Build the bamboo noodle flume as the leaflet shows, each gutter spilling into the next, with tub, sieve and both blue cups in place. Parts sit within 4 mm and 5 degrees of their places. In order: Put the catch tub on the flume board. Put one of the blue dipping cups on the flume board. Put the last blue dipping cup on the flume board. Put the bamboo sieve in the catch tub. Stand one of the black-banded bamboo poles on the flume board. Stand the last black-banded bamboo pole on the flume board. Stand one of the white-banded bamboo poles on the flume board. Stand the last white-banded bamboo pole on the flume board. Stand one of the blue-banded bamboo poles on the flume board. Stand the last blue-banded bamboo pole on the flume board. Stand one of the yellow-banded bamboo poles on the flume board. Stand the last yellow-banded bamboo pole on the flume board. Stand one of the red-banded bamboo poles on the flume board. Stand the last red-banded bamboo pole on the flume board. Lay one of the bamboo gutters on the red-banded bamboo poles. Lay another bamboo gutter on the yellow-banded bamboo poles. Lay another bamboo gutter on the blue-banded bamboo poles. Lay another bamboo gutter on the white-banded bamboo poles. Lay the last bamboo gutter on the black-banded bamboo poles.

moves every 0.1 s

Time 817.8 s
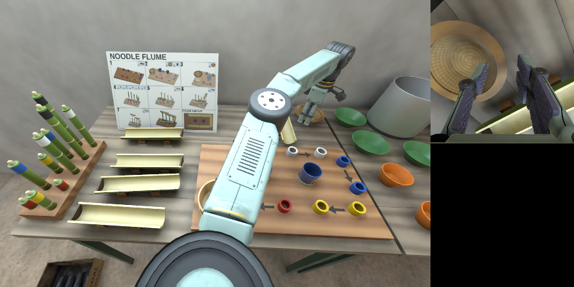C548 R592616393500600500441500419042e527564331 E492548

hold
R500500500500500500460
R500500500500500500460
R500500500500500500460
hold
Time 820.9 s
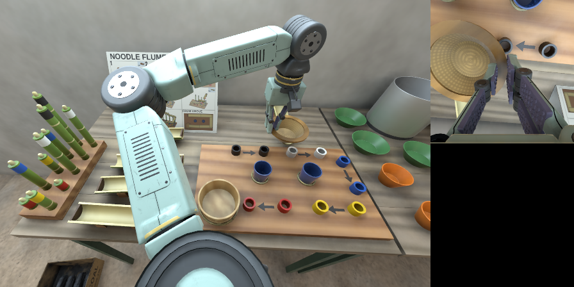C548 R540591351501600502400501497012e455550324 E492548

R457498468499520501500e457496472
R457498467499520501500e458496469
R458499467499520500500e461502469
R459500468498520500500e460500464
R460500469498520500500e464501463
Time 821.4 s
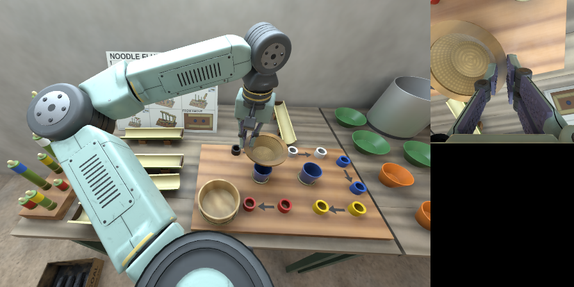C548 R518590334501600501405501532012e434549307 E492548

R461500469499520500500e466502460
R461502470500520500500e467506458
R463503471499520500500e471510460
R467504474499519500500e475509460
R470505477499519501500e478508462
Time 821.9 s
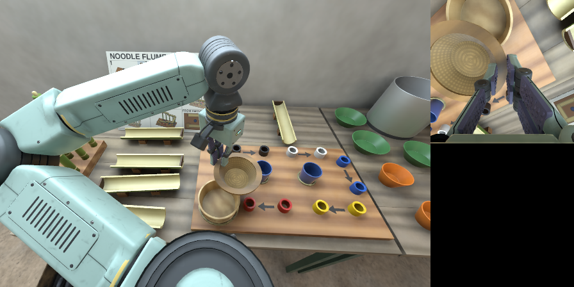C548 R500591318501600501422500562012e418553286 E492548

R476506482499517500500
R484507488499513500500
R491507494500509500500
R496506498500506501500
hold
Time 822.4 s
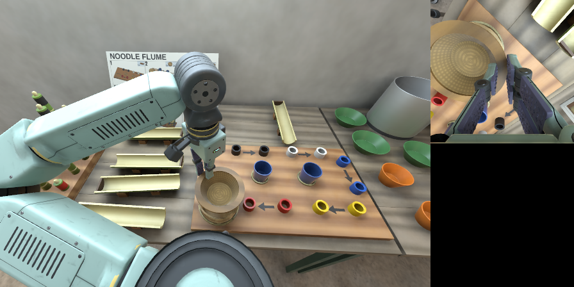C548 R492595312501600500437500578012e412560277 E492548

hold
R500500500
hold
hold
R500504500
R501509500500500499500
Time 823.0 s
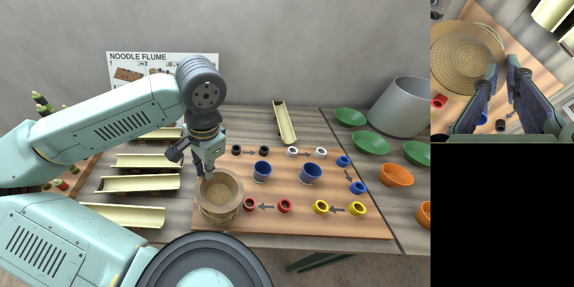C548 R492596312500600500437500578012e412560278 E492548

R501515500
R500519499
R500518500
R500516500
R500512500
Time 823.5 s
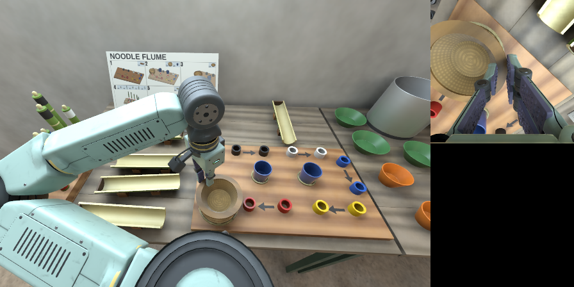C548 R492605312501600500437501578012e411566277 E492548

R500509500
R500506500
R500504500
R500502500
hold
hold
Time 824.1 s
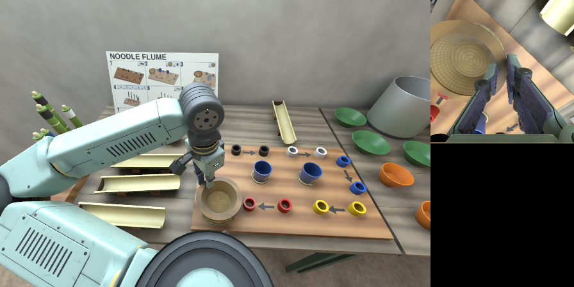C548 R492607312501600500437501578012e411567277 E492548

R500501500500500500522
hold
hold
hold
hold
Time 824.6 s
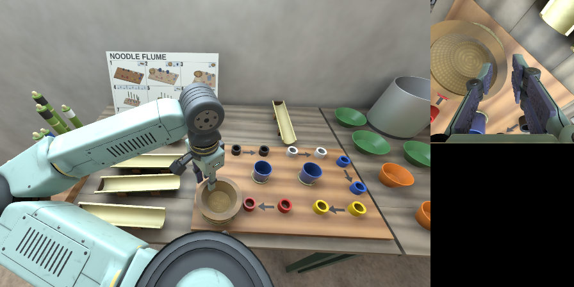C548 R492607312501600499437501578032e411568277 E492548

hold
hold
hold
R500495500e500493498
R500490500
R497485500500499500500
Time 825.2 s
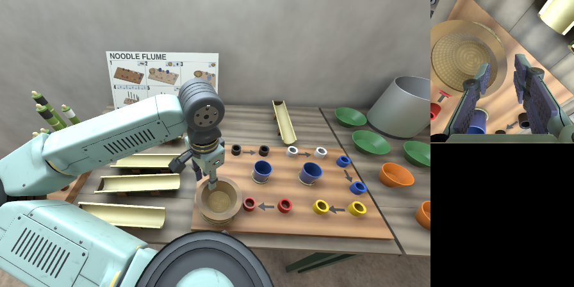C548 R492605312501600500437501578034e411565277 E492548

R494483501500497500500
R486480504501492499500
R478477505501488499500
R470475507501484499500
R466474509501482499508e496484467
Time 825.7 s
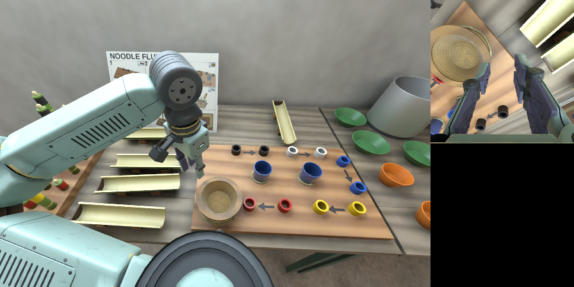C548 R481593315503600502424501565034e409562269 E492548

R462474511501480500500e497481466
R460475512501481500500e500475464
R458476514501481500500e502474464
R457477515501481500500e503479471
R455477516502480500500e503487481
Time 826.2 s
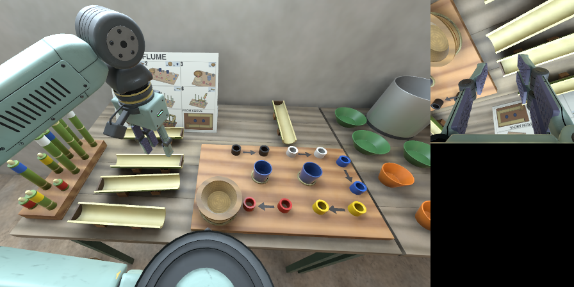C548 R462581321503600504407501538042e409551251 E492548

R454479516502481500500e502492487
R451479517502481500500e502492489
R450480517501481501500
R451480517501482501500
R450480517502482501500
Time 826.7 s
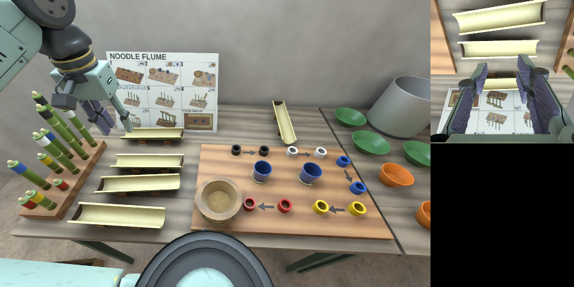C548 R435570330501600507400501502042e410547247 E492548

R450481516502482501500
R449480516502482501500
R450480515501483501500e506485508
R450481513501483502500
R448481513502483502500
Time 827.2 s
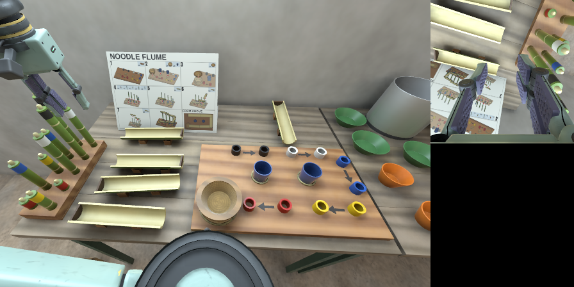C548 R408559336498600509404501471042e413541250 E492548

R449482512502483502500
R449484511502482502500
R454488510501482502500
R464496508501484502500
R475502507501486502500
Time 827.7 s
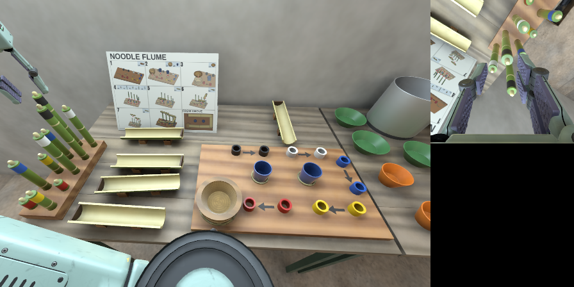C548 R386554340494599510417501444042e416536260 E492548

R486506504501490502500
R495506503501494501500
hold
hold
hold
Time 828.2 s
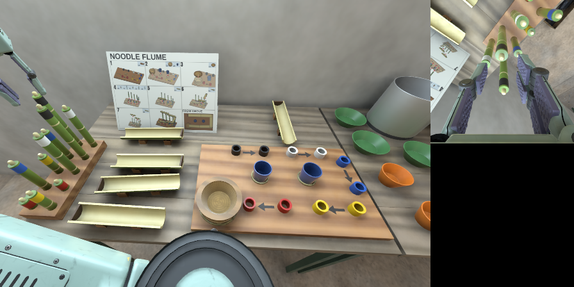C548 R383556341492599510422500437042e416537260 E492548

R501505500
R501511499
R501520499
R501526499
R501527500
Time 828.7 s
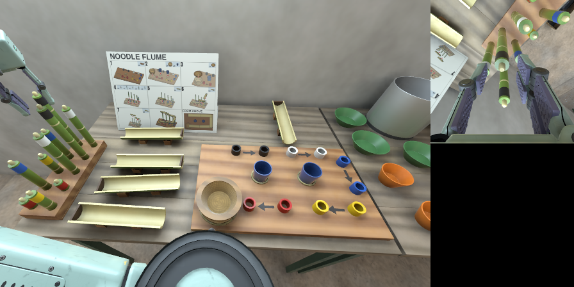C548 R384564341492599510422500437042e413541257 E492548

R501524500
R500519500
R500515500
R500511500
R500506500
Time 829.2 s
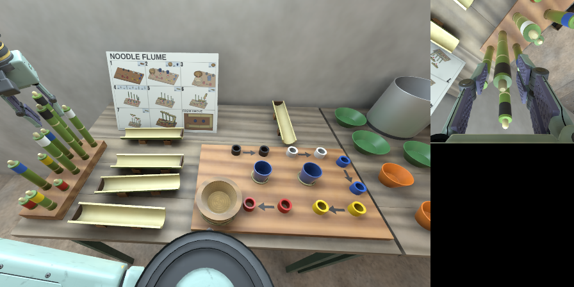C548 R384573341492599510422500438042e411546254 E492548

hold
hold
R500500500499500500460
R500500500499500500460
R500500500500500500460
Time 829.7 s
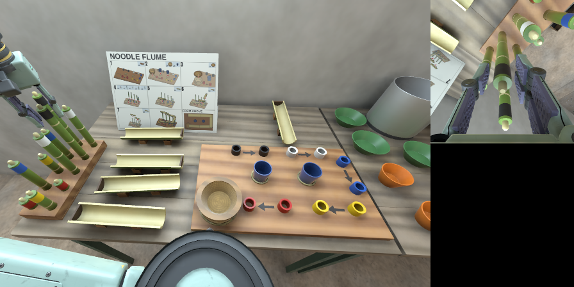C548 R384573341492599509422500438034e411546255 E492548

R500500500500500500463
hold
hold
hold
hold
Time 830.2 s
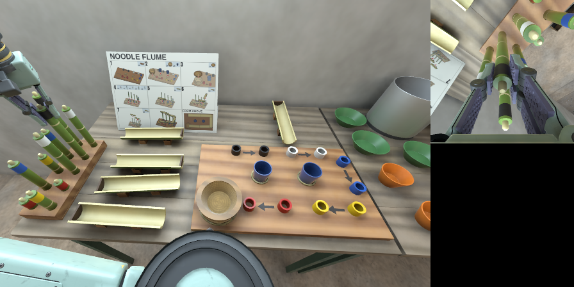C548 R384573341492599509422500438020e411546255 E492548

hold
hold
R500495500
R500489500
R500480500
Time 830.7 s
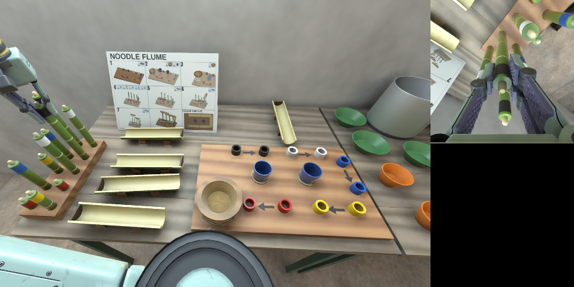C548 R384570341492599509422500437020e412545255 E492548

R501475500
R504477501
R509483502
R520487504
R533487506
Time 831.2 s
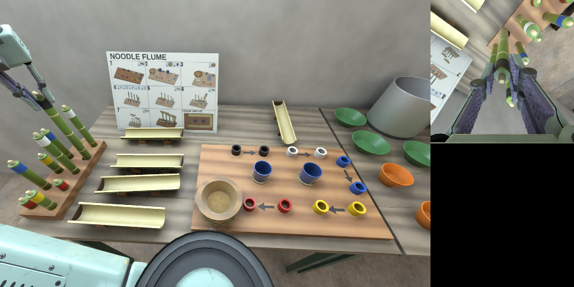C548 R390560342492599509422500437021e414539258 E492548

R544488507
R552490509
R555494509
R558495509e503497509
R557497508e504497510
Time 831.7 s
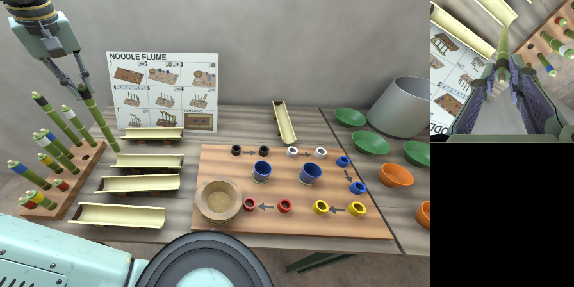C548 R417556347491599510422499437020e416536260 E492548

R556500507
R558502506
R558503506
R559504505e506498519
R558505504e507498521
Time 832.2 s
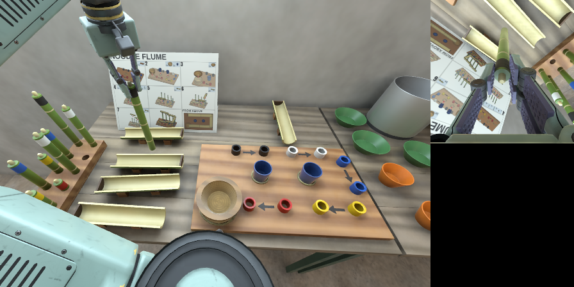C548 R447557350492599509422499437020e419532267 E492548

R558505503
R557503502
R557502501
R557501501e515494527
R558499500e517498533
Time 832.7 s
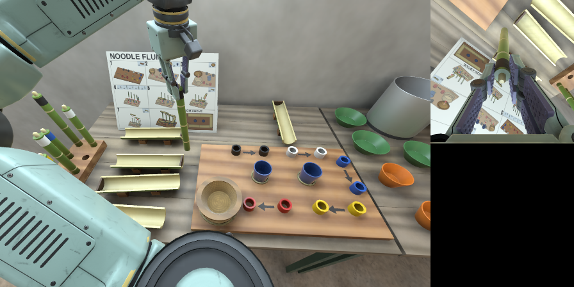C548 R477559351492599509422499437020e426529279 E492548

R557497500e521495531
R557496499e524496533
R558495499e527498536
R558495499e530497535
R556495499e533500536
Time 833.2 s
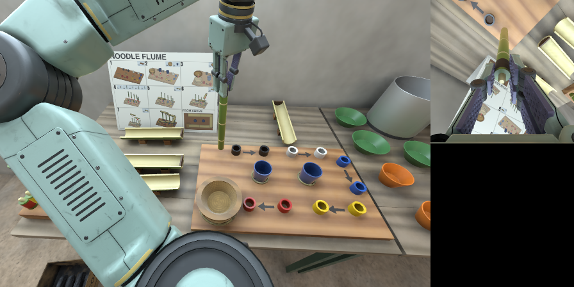C548 R506556351492599509422499437020e439527297 E492548

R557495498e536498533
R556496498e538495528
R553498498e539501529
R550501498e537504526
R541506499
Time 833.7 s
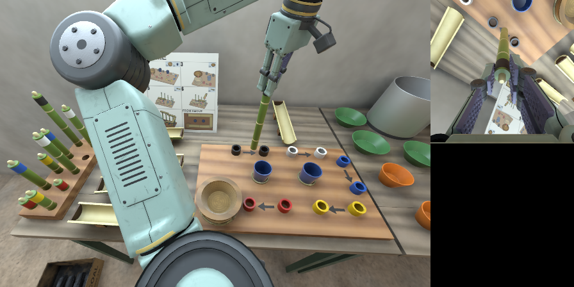C548 R534556350492599509422499438020e459527313 E492548

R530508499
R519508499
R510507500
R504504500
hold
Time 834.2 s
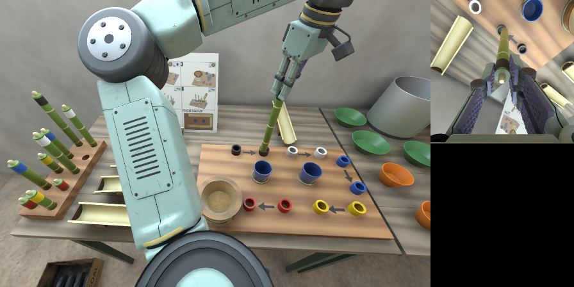C548 R541558350491599509422499437020e466526316 E492548

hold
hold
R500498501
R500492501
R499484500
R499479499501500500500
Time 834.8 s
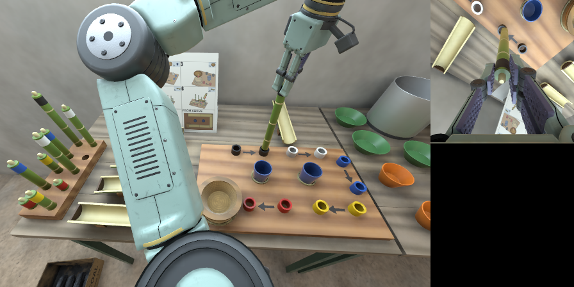C548 R541554350493599509422500438020e466525316 E492548

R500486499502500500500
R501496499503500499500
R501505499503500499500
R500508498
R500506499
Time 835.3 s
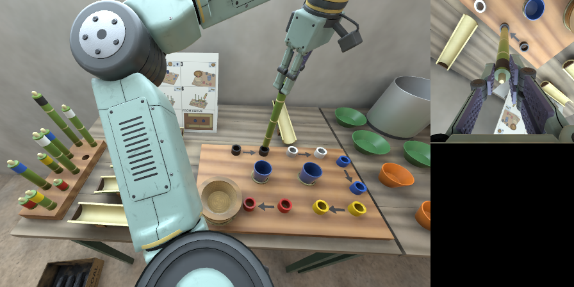C548 R541554350493599513422503438020e465524315 E492548

hold
hold
hold
R500504500
R500509500
R500513500
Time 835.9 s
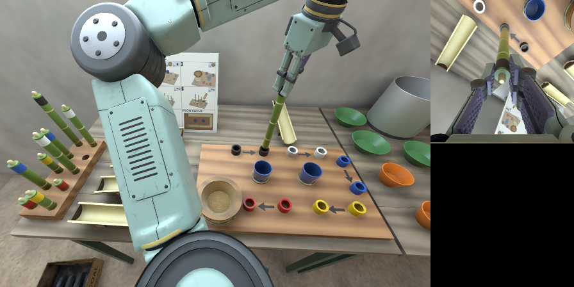C548 R542556350493599513422503438020e465525315 E492548

R500514500
R500515500
R500514500
R500511499
R499508500
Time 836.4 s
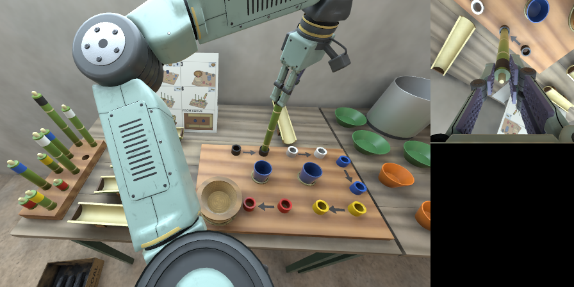C548 R542562350493599513422503438020e463528316 E492548

R499506500
R500504500
hold
hold
R500501500500500500521
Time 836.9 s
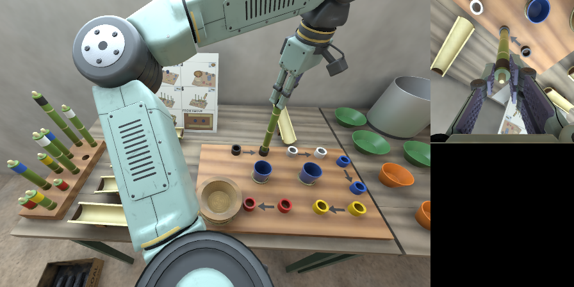C548 R542564350493599513422503438020e462529316 E492548

hold
hold
hold
hold
hold
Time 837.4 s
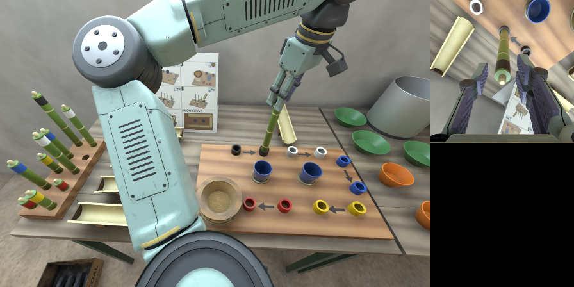C548 R542565350493599513422503438041e462529316 E492548

hold
hold
hold
R500495500
R500489500
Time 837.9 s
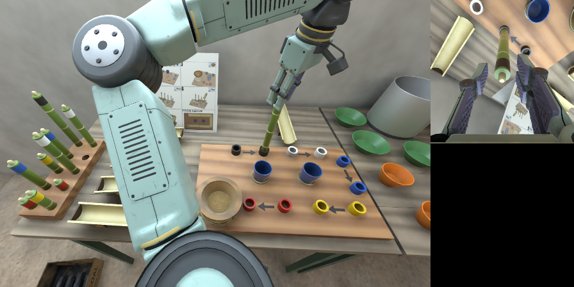C548 R541564350493599513422503438041e463528316 E492548

R500478500
R500471500
R498469500
R494473501
R483481502
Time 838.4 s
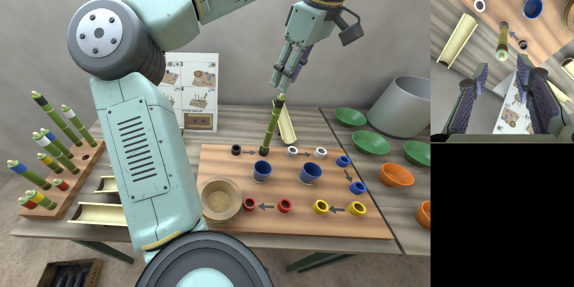C548 R540550350494599513422503438041e465524314 E492548

R470486503500499500500
R457494504500498500500
R448499505500497501500
R444504506501497501500
R444507505501497502500
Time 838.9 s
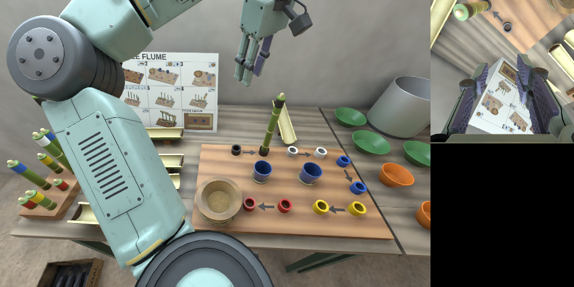C548 R516548352493599514424504435041e450527307 E492548

R443509504500497502500
R443510503500497502500
R444511503500497501500
R442511503500496501500e468513473
R442510503500496501500e472502465
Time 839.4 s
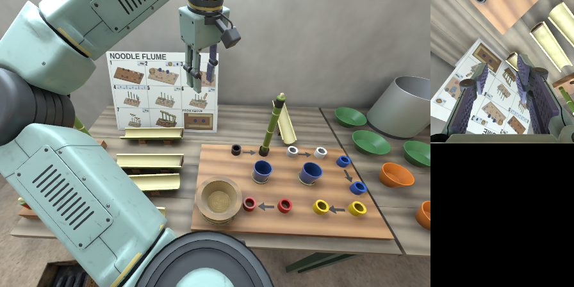C548 R486554353490599514428503430041e432535296 E492548

R444508503500497502500e476500465
R443506502501497502500e479504468
R442506502501497501500e482501466
R442504503500497501500e485499468
R443501502500498501500
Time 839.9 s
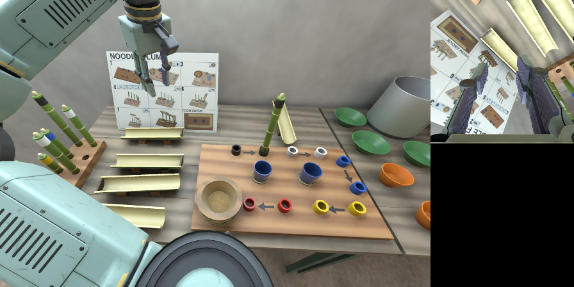C548 R457557354488598514432502427041e421536278 E492548

R443499502500498502500
R441498503501498502500
R444496503501498501500
R444495502500498501500
R442494502500498501500
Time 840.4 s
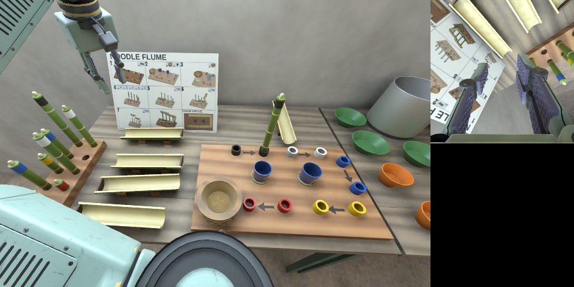C548 R427555355486598514434501425041e417539270 E492548

R443493503501498501500
R444493503501498501500
R443493503500498502500
R444494503500498502500
R443495503501498502500
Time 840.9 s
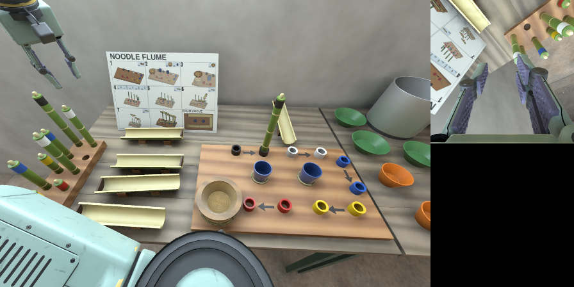C548 R397552355485598513437501423041e417539270 E492548

R443497503501498502500
R446500503501497502500
R453505503
R461509502501498502500
R474510502500498502500
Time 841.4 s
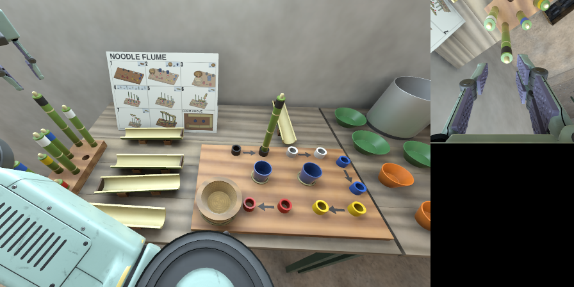C548 R373554356483598514440501420041e420538277 E492548

R486507502
R496504502
hold
hold
hold
R500500501
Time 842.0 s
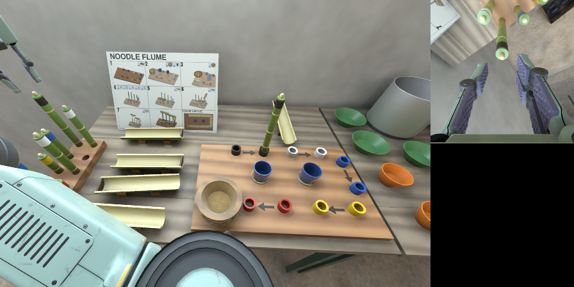C548 R370556356482597513440500420041e420539278 E492548

hold
R500505500
R500511500
R500519500
R500525501
R500528500
